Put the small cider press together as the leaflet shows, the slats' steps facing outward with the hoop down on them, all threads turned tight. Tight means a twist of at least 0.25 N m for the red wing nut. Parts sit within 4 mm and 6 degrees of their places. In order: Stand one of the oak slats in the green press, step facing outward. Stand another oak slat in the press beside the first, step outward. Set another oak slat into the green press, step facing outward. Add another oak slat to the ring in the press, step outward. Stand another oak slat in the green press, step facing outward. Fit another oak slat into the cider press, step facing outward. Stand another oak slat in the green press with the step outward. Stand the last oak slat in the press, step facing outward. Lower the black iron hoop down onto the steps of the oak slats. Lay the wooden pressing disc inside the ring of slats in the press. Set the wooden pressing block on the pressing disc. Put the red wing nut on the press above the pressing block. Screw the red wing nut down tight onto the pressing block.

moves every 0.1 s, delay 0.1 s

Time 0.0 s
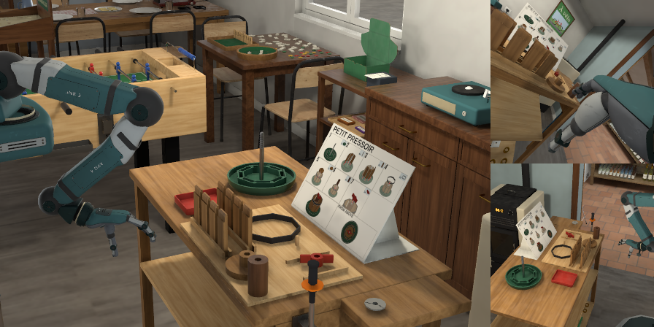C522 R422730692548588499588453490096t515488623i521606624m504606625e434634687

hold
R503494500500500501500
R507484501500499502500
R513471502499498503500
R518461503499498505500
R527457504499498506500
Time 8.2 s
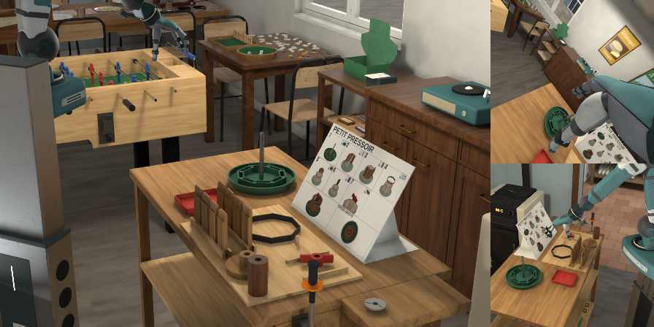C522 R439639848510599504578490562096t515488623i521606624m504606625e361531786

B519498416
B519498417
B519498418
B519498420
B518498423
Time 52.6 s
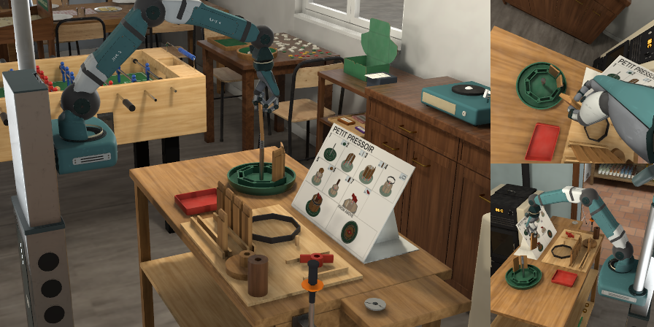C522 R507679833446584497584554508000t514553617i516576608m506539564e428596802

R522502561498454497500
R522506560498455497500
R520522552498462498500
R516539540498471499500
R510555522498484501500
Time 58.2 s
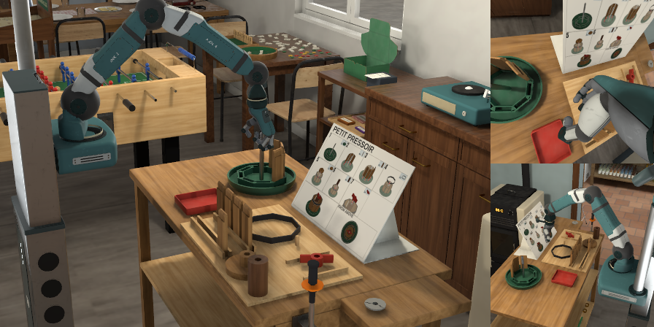C522 R503701803457582539564558449021t516522606i517573607m506543574e429595790

R484501437501544501500
R484501437501544501500
R484501437501545501500
R485500436501545501500
R484500436501544501500
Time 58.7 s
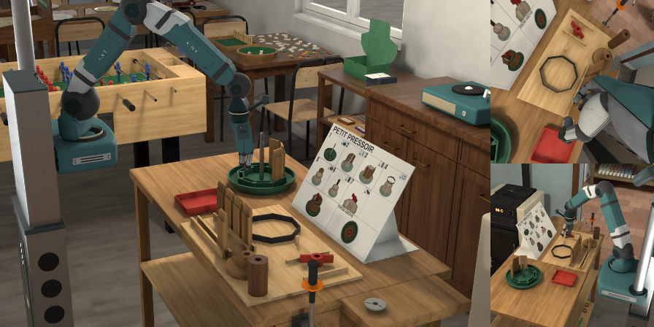C522 R495701771498580560507560420021t516522606i517573607m506543574e421589777

R484501437501544501500
R484502438501543501500
R484502439501542501500
R485504441501541501500
R488515450500534501500
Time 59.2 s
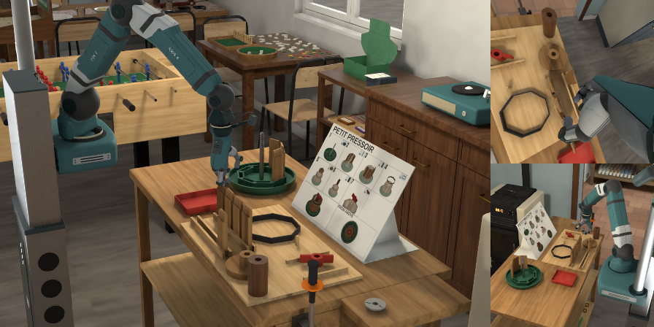C522 R488702738541580545447560440021t516522606i517573607m506543574e416589766

R491527462500525500500
R496530479500514500500
R498525492500506500500
R499514498
hold
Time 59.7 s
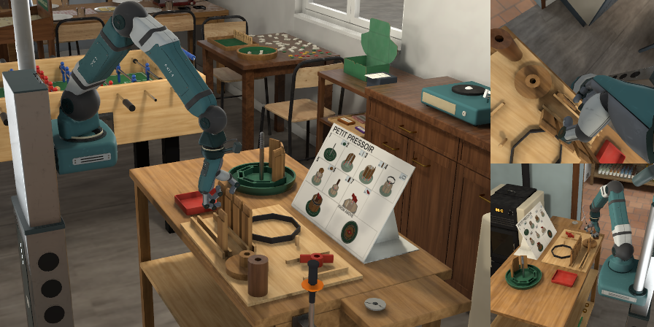C522 R484713721554580526428560466021t516522606i517573607m506543574e420595757

hold
hold
Rt499510500m499499495
hold
Rt500510500
Rt501507500m500499496
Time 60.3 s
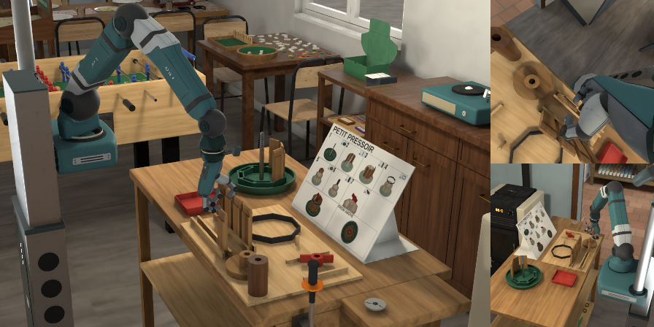C522 R484714721554580526428560466015t515528607i517573607m506543571e420595757

Rm500499496
Rt500502501
Rt499500502m500499497
Rt499499503m500499498
Rt499499503
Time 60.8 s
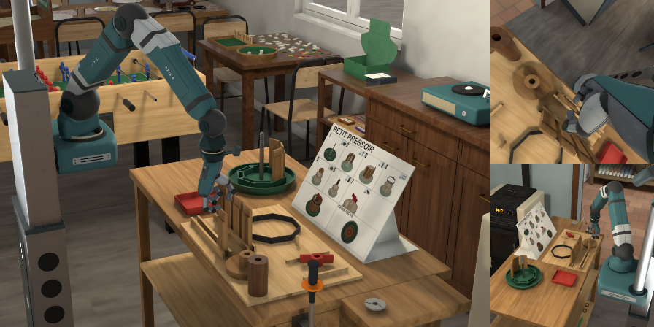C522 R484714721554580526428560466008t516534608i517573607m505541566e420595757

Rt499499503
Rt499500503
hold
R500501500t499500502
R499508500t499499502
R498517500t499499502
R498524499t499499502
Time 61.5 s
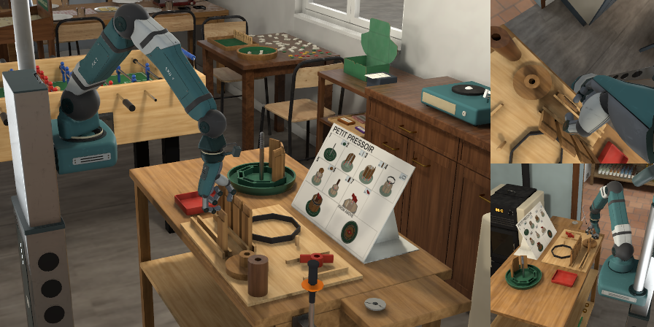C522 R484715721554580526428560466009t514533613i517573607m505541564e421596756

R499527499
R501523501t499499501
R503516502t499499501
R502508501t499499501
Rt499499501
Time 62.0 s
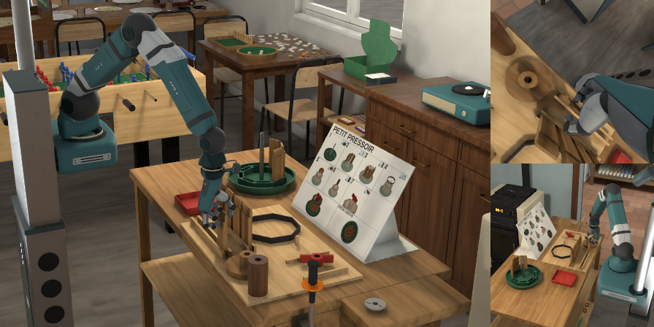C522 R484727721554580526428560466010t513532615i517573607m505541564e426601753

Rt500499501
hold
Rt500501501
Rt502508500
Rt503512498
Rt503512498
